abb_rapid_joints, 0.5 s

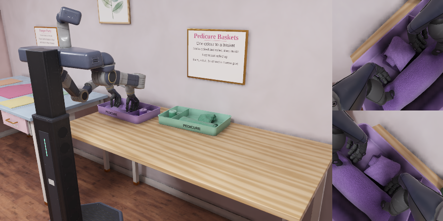R joints -6 73 -90 40 69 -63 50, 585 68 42, -36 8 -93, 93 6 -36, 26, tips 15 26 124, 21 67 126, 4 67 125, -13 68 122, -27 70 110. L joints 8 48 -1 51 12 -86 -21, 604 228 43, -37 0 -93, -89 28 35, 27, tips 15 -25 124, 21 -67 125, 4 -67 126, -13 -68 122, -28 -70 109. Torso joints 605. Base. Camera -1025 -1314 751, 79 52 -32, 54 -84 -2
T_ROB_R: MoveAbsJ [-6.0,73.0,-89.5,40.5,69.3,-62.7,50.0], vmax, fine, tool0;
T_ROB_R: g_MoveTo 26.2;
T_ROB_R: Set_thumb [14.8,25.9,124.2];
T_ROB_R: Set_index [21.0,67.2,125.6];
T_ROB_R: Set_middle [3.8,67.1,125.5];
T_ROB_R: Set_ring [-12.6,68.0,121.9];
T_ROB_R: Set_little [-27.2,70.0,109.7];
T_ROB_L: MoveAbsJ [7.5,47.9,-0.9,51.2,11.8,-85.8,-20.8], vmax, fine, tool0;
T_ROB_L: g_MoveTo 26.8;
T_ROB_L: Set_thumb [14.9,-25.5,124.4];
T_ROB_L: Set_index [21.1,-67.2,125.2];
T_ROB_L: Set_middle [4.1,-67.3,125.7];
T_ROB_L: Set_ring [-12.9,-68.0,122.1];
T_ROB_L: Set_little [-27.8,-69.9,109.0];
Set_torso [604.8];
Set_base [0.0,0.0,0.0];

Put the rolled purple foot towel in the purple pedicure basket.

T_ROB_R: MoveAbsJ [-2.9,76.7,-92.5,48.2,66.3,-62.5,56.3], vmax, fine, tool0;
T_ROB_R: g_MoveTo 26.4;
T_ROB_R: Set_thumb [15.1,25.9,123.9];
T_ROB_R: Set_index [21.0,67.7,125.5];
T_ROB_R: Set_middle [3.7,67.0,125.5];
T_ROB_R: Set_ring [-12.2,67.8,121.9];
T_ROB_R: Set_little [-27.1,70.2,109.7];
T_ROB_L: MoveAbsJ [7.4,46.8,-0.5,58.5,12.5,-86.5,-20.7], vmax, fine, tool0;
T_ROB_L: g_MoveTo 26.0;
T_ROB_L: Set_thumb [14.9,-25.8,124.4];
T_ROB_L: Set_index [21.2,-67.1,125.2];
T_ROB_L: Set_middle [4.1,-67.1,125.6];
T_ROB_L: Set_ring [-12.9,-68.1,122.0];
T_ROB_L: Set_little [-27.7,-70.0,109.0];
Set_base [-0.1,-0.1,0.0];
